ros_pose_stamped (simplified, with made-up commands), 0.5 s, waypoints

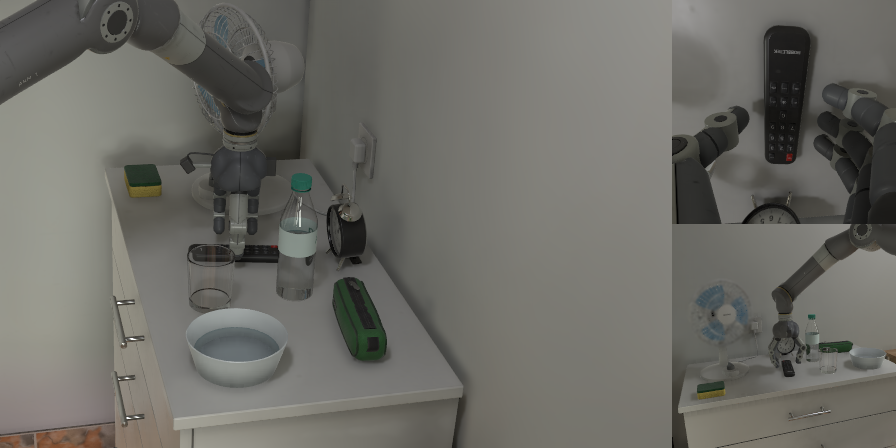R 466 -577 47, 0 0 -100, 98 -19 0, 71, tips 0 -48 176, 30 46 178, 0 46 178, -30 46 178. Camera -1303 -167 967, 85 -29 -44, -29 -96 7
pose: {position: {x: 0.4663, y: -0.5770, z: 0.0466}, orientation: {x: -0.770, y: -0.638, z: -0.001, w: 0.001}}
gripper: {position: 0.0706}
thumb: {thumb_x: 0.0000, thumb_y: -0.0483, thumb_z: 0.1757}
index: {index_x: 0.0303, index_y: 0.0457, index_z: 0.1780}
middle: {middle_x: 0.0000, middle_y: 0.0456, middle_z: 0.1780}
ring: {ring_x: -0.0303, ring_y: 0.0460, ring_z: 0.1780}

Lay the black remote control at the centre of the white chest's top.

pose: {position: {x: 0.4667, y: -0.5777, z: 0.0232}, orientation: {x: -0.770, y: -0.638, z: -0.001, w: 0.001}}
gripper: {position: 0.0713}
thumb: {thumb_x: 0.0000, thumb_y: -0.0487, thumb_z: 0.1757}
index: {index_x: 0.0303, index_y: 0.0461, index_z: 0.1780}
middle: {middle_x: 0.0000, middle_y: 0.0460, middle_z: 0.1780}
ring: {ring_x: -0.0303, ring_y: 0.0457, ring_z: 0.1779}
